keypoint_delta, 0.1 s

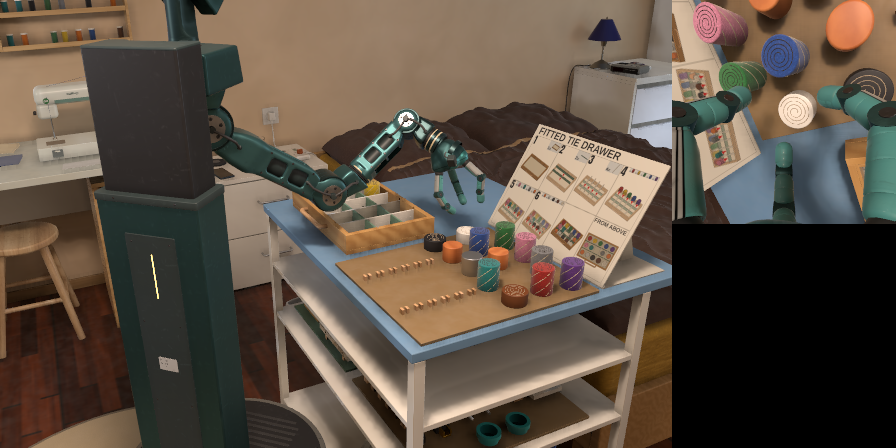R 304 598 1525, 36 91 -22, -78 42 46, 67, tips 0 -41 153, 36 21 153, -36 21 152. Base. Camera 724, -1 39 92, 100 3 0

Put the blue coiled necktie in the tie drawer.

R531507460497498489495502501t500501500i500500500m500501500 B500500500
